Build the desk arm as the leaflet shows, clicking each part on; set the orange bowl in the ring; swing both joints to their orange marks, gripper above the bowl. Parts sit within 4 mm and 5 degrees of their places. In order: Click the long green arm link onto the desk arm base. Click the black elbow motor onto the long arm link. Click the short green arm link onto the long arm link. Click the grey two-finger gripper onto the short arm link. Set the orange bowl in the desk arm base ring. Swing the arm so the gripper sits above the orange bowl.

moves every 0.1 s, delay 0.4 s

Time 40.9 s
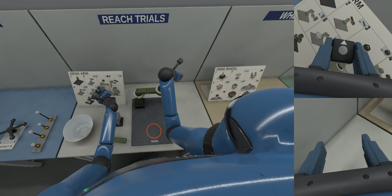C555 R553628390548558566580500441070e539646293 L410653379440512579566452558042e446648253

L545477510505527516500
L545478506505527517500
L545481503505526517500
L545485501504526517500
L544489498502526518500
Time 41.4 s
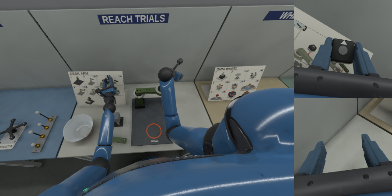C555 R553628390548558566580500441070e539647293 L432637389484486598595469511042e445649252

L541494496499526518500
L539499494497526518500
L537502491495525519500
L533505489493524519500
L529508488491523519500
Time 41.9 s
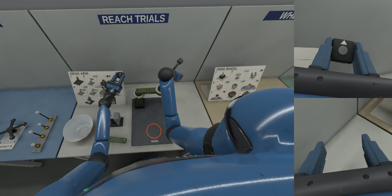C555 R553628390548558566580500441070e539647293 L457628390537482591593502462042e443646258

L525509488490522520500
L521509487488520520500
L518509486486519520500
L515508485485518520500
L512506485484516519500
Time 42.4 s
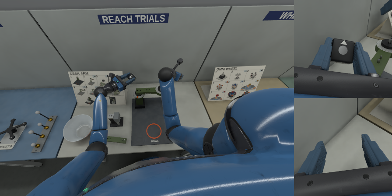C555 R553628390548558566580500441070e539647293 L477630385576511564561522424042e441640270

L510502486485514518500
L507498487486512516500
L506496491489509511500
L504496494492506507500
L502497497496503504500
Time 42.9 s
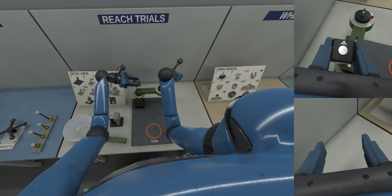C555 R553628390549558566580500441070e539647293 L486636377580553527523515404042e443628285

hold
hold
hold
L514502501
L527506502
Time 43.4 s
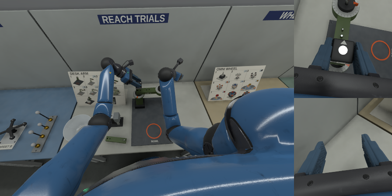C555 R553628390548558565580500441070e539647293 L489635373570571504506500400042e447618295

L534507502
L533507502
L523509502
L511511501500500499500
L503512500
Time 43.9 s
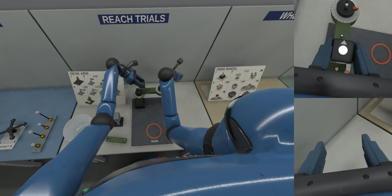C555 R553628390549558566580500441070e539647293 L496636374570571504506500400042e450618295

L501511499
L500507499
hold
hold
hold
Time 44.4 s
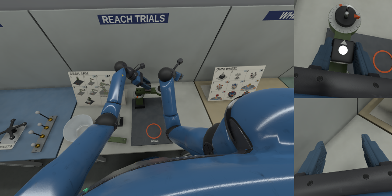C555 R553628390548558566580500441070e539647293 L505642375571571504506500400042e454617295

hold
hold
L500498500
hold
hold
L500499499
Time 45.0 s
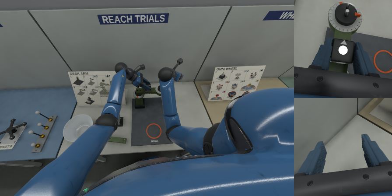C555 R553628390548558566580500441070e539647293 L505644375571571504506500400042e454618294

hold
hold
L500502500
L500504500
L500506499
L500507499
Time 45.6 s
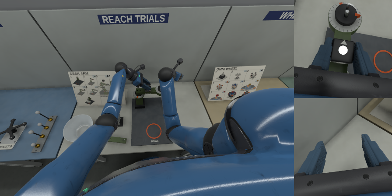C555 R553628390548558566580500441070e539647293 L505643375571571504506500400042e454618294

L500509499
L500513499
L500515499
L500515500499500501500
hold
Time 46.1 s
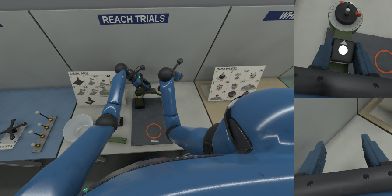C555 R553628390548558566580500441070e539647293 L505645375571570505506500400042e454618295

L500514499
L500509499
L500504499
L500500499
L500496499
hold
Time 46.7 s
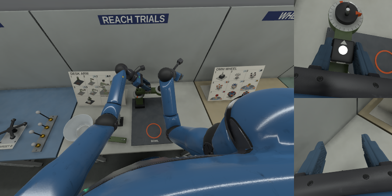C554 R553628390548558566580500441070e539647294 L505645376571570505506501400042e454618296

hold
hold
L500497499500500500521
L500498499
hold
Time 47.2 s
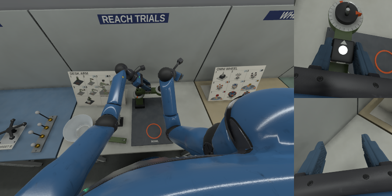C555 R553628390548558565580500441070e539646292 L505645374571570505506500400042e454619293

hold
hold
hold
hold
hold
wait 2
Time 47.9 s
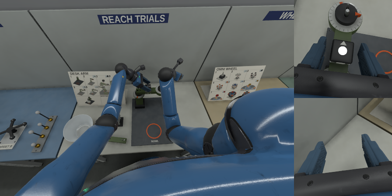C555 R553628390548558566580500441070e539647293 L505644375571570505506500400063e454619294

hold
hold
L500490500
L497481499
L484480496500498500500
L470487491500496500500
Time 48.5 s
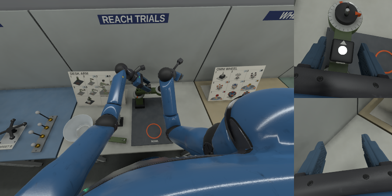C555 R553628390548558566580500441070e539647293 L505645375571570505506500400063e454619294

L456498487500493499500
L448508485500491498500
L444513485500488497500
L444514485500486497500
L445514485500485497500
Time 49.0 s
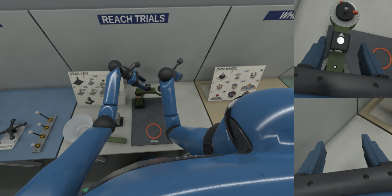C555 R553628390548558565580500441070e539647293 L496637372571570508511501401063e451620293

L445514486501484497500
L445514487501483497500
L444513487501482497500
L444513486502482497500
L443514486502482498500
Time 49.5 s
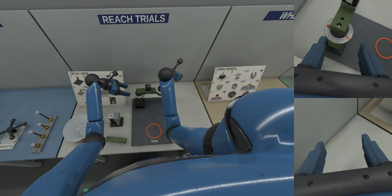C555 R553628390548558566581500441070e539646293 L466644364570566527536500407063e438635278

L443514486502483498500
L444513486502484498500
L444513486502485498500
L444513486502486499500
L448512486501489499500
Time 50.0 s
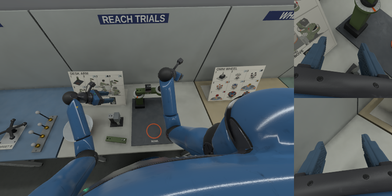C555 R553628390548558566581500441070e539647293 L434652357560562551565500424063e430644260

L454512487501491499500
L465509491501494500500
L477506493500497500500
L489502497
L497500499
